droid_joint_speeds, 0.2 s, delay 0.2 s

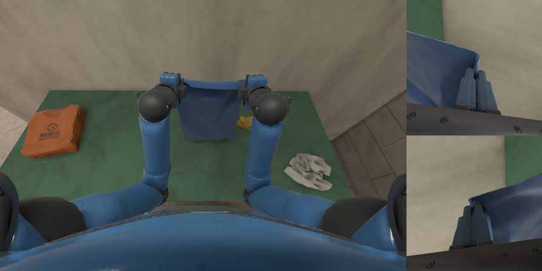R joints -12 14 146 -9 -98 -86, 540 -149 1340, 88 3 -47, -47 -2 -88, 3. L joints -20 16 142 -9 -96 -86, 546 85 1340, 87 -15 -47, 46 -8 88, 6. Torso joints 840. Base. Head 0 60. Camera 97 2 1749, 50 0 -87, 0 -100 0

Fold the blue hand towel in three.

[0.00, 0.00, -0.01, 0.00, 0.01, 0.00, 1.00, 0.00, 0.00, 0.00, 0.00, 0.00, 0.00, 0.92, 0.000, -0.009, 0.181, -0.02, 0.00, 0.00]
